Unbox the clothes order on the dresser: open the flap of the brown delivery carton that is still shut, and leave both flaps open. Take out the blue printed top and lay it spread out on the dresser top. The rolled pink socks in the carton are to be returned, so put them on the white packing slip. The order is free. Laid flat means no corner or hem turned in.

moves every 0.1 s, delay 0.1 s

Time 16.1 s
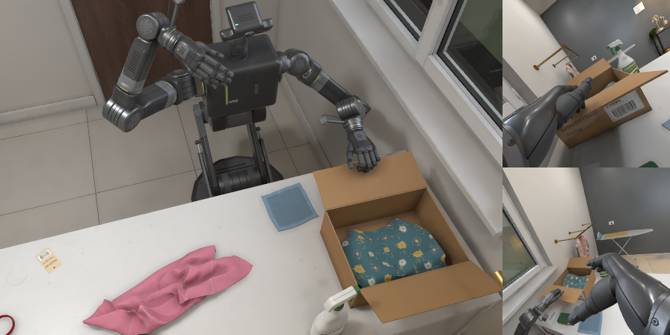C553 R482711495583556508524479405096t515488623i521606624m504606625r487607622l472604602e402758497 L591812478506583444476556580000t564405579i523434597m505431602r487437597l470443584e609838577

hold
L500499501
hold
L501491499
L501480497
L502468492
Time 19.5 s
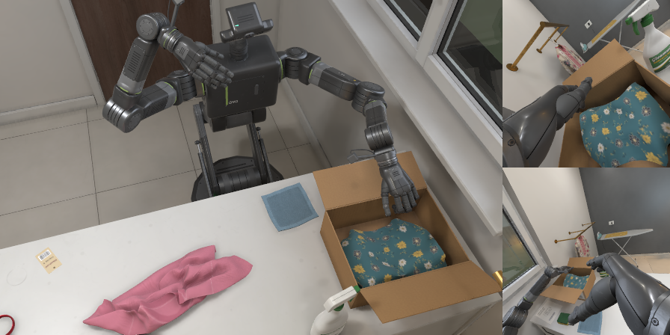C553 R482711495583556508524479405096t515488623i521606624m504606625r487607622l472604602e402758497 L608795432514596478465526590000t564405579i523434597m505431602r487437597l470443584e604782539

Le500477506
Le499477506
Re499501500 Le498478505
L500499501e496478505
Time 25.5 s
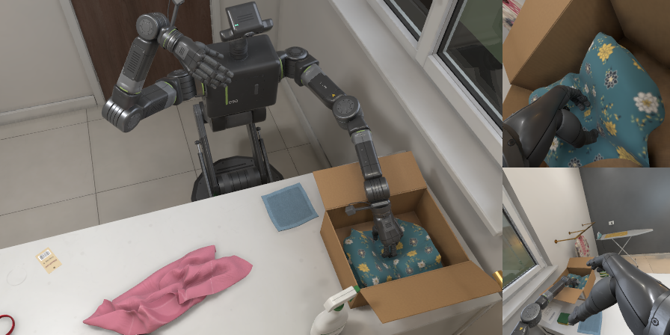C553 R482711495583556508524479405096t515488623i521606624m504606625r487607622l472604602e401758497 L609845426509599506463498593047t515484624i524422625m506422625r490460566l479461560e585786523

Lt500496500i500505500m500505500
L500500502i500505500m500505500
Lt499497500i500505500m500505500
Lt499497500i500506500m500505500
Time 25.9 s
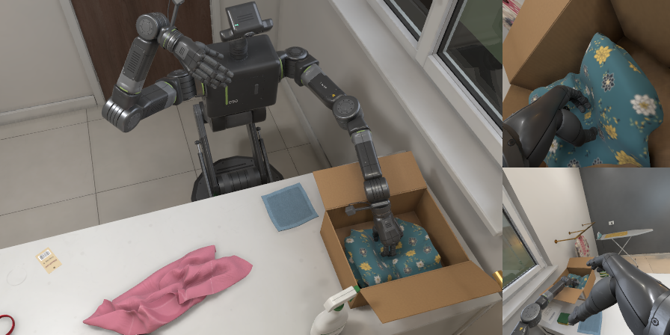C553 R482711495583556508524479405096t515488623i521606624m504606625r487607622l472604602e401758497 L609845426509599506463498593038t516480624i524427626m506428625r490460566l479461560e585786523

Lt500497500i500506500m500505500
Lt500496500i500506500m500505500
L500500502t500496500i500506500m500505500
Lt500496500i500506500m500505500
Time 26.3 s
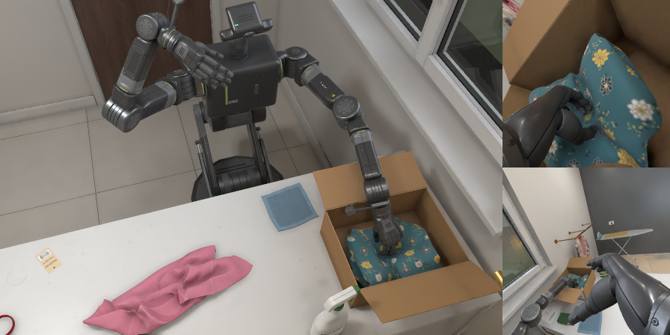C553 R482711495583556508524479405096t515488623i521606624m504606625r487607622l472604602e401758497 L609845426509599506463498593027t515476624i524433626m506434625r490460566l479461560e585787523

L500500502t500496500i500507499m500505500
Lt500496500i500507499m500505500
Lt500495500i500507499m500505500
Lt500495500i500505500m500505500
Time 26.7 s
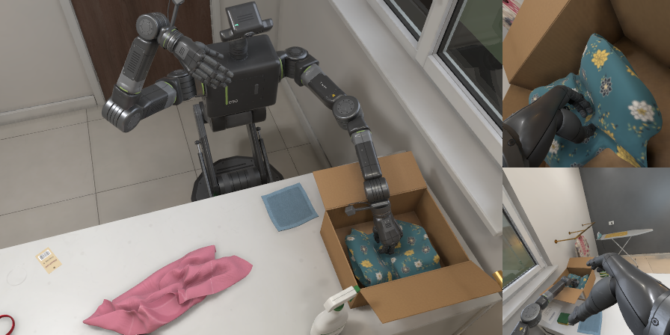C553 R482711495583556508524479405096t515488623i521606624m504606625r487607622l472604602e401758497 L609845426509599506463498593017t514473624i524441625m506440625r490460566l479461560e585787523

L500500501t501495500i500505500m500505500
Lt501494500i500505500m500505500
Lt501494500i500506500m500505500
Lt501494500i499506500m500505500
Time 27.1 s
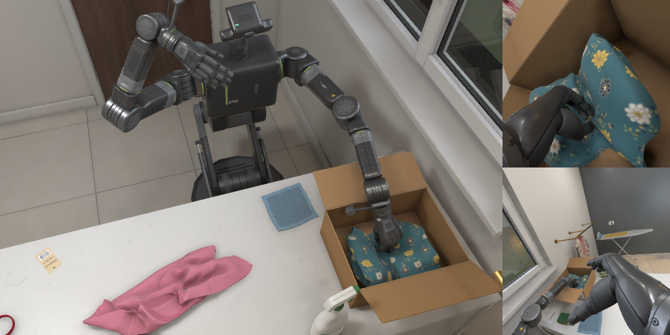C553 R482711495583556508524479405096t515488623i521606624m504606625r487607622l472604602e401758497 L609845426509599506463498593008t514468625i524445626m506446625r490460566l479461560e585787523

Lt500494500i499507499m500505500
Lt500493500m500505500
Lt500493500
L500500502t501491499
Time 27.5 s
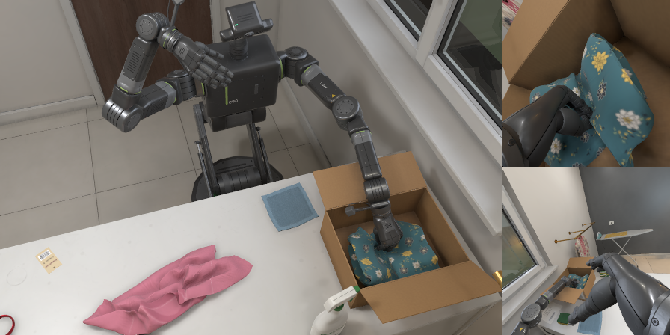C553 R482711495583556508524479405096t515488623i521606624m504606625r487607622l472604602e401758497 L609846426509599506463497593000t514463626i524451625m506452626r490460566l479461560e585787523

Lt501489497m499504498
Lt503473489i496511496m498511493r500500498l500500498
Lt506459477i493519491m497518487r500500497l500500497
Lt507455472i492522489m497520486r500500497
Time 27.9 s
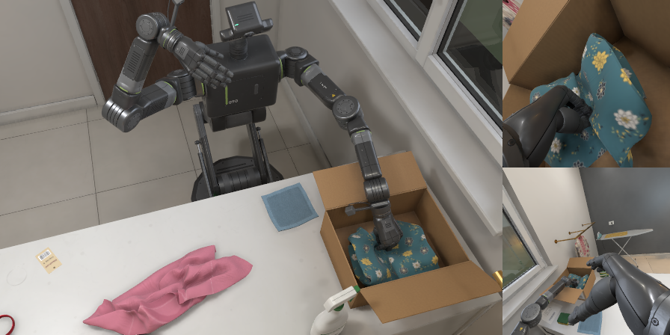C553 R482711495583556508524479405096t515488623i521606624m504606625r487607622l472604602e401758497 L609846426509599506463497593000t514460625i525450626m507454625r490460565l479461559e585787523

Li492522488r500500497l501500497
Lm497518487r500500497
Lr500500497l501499498
Li491523488r500500497l500500498
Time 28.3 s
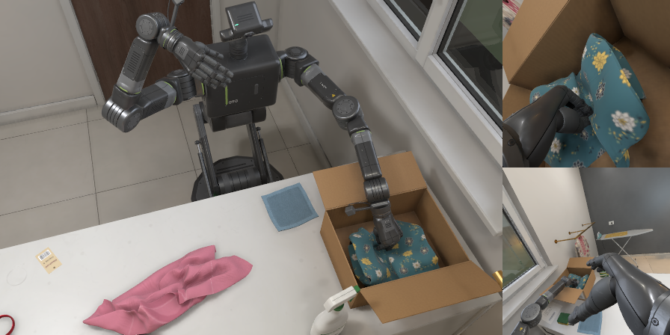C553 R482711495583556508524479405096t515488623i521606624m504606625r487607622l472604602e401758497 L609845426509599506463497593000t515458625i525449626m506457624r490460561l479461555e585787523

L500498501l500500498
L500488501499500499500r500499497l500500498
L500476502498500499500l500499498
L500464503497500499500
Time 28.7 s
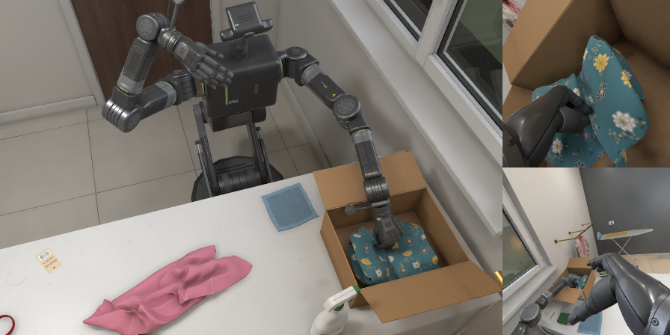C553 R482711495583556508524479405096t515488623i521606624m504606625r487607622l472604602e401758497 L609843426509599506463498593000t515457624i526449626m506457623r491460558l479460553e586786523

L499458504496500499500r499499499l500499499
L498451505494500498500l500499499
L498446507491500498500r500499499e516464520
L498443509490500498500r500498499l500499499
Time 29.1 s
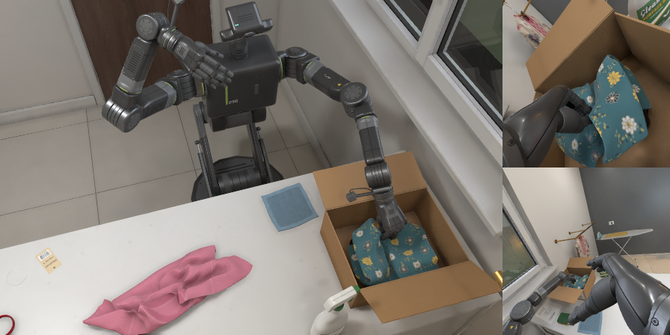C553 R482711495583556508524479405096t515488623i521606624m504606625r487607622l472604602e401758497 L609829427511599500463504593000t515457624i526449626m506457623r490459557l478459551e591776528

L496441510489499498500
L493441511490499498500
L491441510490498498500e504469520
L488441510491498498500
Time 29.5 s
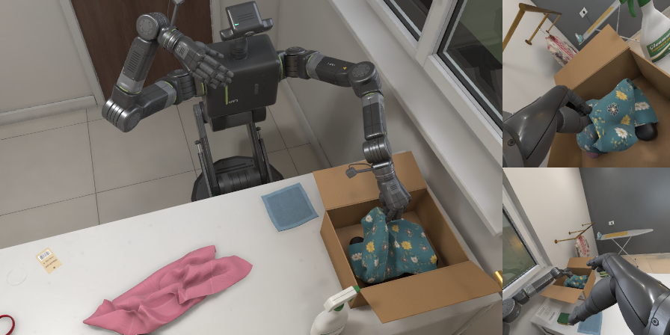C553 R482711495583556508524479405096t515488623i521606624m504606625r487607622l472604602e401758497 L607806429514598486462519591000t515457624i526449626m506457623r490457556l478458551e597762538

L486442510492497498500
L484442511493497499500
L483443511494496499500e490474512
L483444511494496499500e488475510
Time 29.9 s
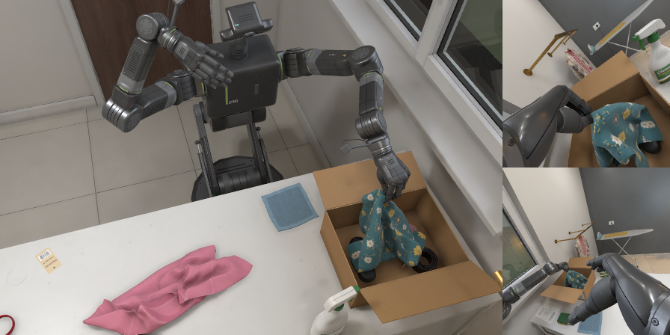C553 R482711495583556508524479405096t515488623i521606624m504606625r487607622l472604602e401758497 L602780433518595474459531586000t515457624i526449626m506457623r490457556l478458551e596751544

L482443510493496498500e486476509
L483444510493496499500e486479507
L483445510494496499500e484480506
L486454509495497499500e486484505
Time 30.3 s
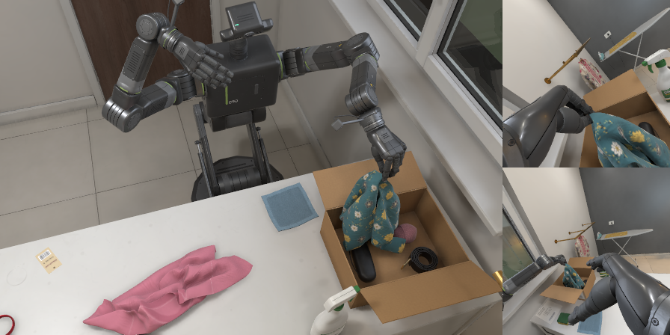C553 R482711495583556508524479405096t515488623i521606624m504606625r487607622l472604602e401758497 L596760436521592467456539581000t515457624i526449626m506457623r490457556l478458551e591741548

L489466507496498499500e488488503
L495480505
hold
L501499501
